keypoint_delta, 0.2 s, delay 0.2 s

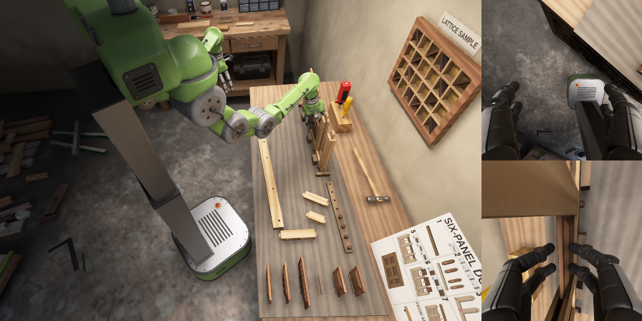R 316 853 885, 30 95 -1, -95 30 -1, 20, tips 19 -18 146, 18 18 147, -18 18 147, -18 -18 147. L -163 758 1131, 0 100 0, 58 0 -81, 126, tips 18 74 147, 18 -74 147, -18 -74 147, -18 74 147. Base. Camera 989, -6 78 62, 100 8 0

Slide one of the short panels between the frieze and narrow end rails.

R485474500495502499504499499t500500500i500500500m500500500r500500500 L500500500500500501500500501 B500500500
